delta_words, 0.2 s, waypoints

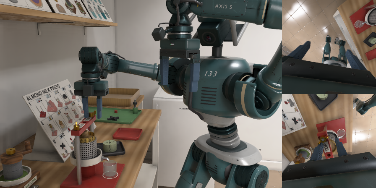R -173 276 917, 1 100 0, 99 -1 -15, 37. L 100 129 718, 0 100 0, -53 0 85, 110. Base. Camera 491, 0 21 98, 100 0 0

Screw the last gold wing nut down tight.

R left 5 away 18 ccw 1 close 10 L right 0 B500500500
